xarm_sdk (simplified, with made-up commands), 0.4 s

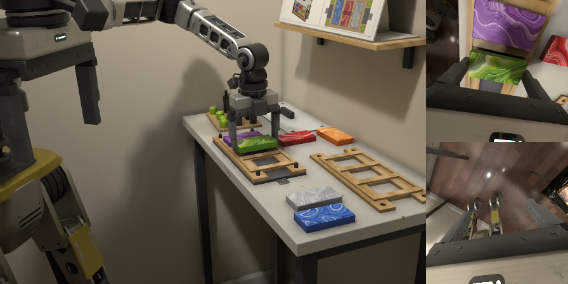R 348 -205 295, 0 0 -100, 0 -100 0, 110. L 390 421 48, 1 0 -100, 76 64 0, 101. Base. Camera 701 -590 465, -36 86 -37, 93 37 -5
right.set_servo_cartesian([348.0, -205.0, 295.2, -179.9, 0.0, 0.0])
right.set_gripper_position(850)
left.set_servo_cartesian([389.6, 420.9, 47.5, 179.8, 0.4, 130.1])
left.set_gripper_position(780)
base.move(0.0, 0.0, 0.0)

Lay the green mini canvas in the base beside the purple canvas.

right.set_servo_cartesian([347.9, -205.1, 295.2, -179.9, 0.0, 0.0])
left.set_servo_cartesian([389.2, 421.0, 43.5, 179.9, 0.2, 130.2])
left.set_gripper_position(718)
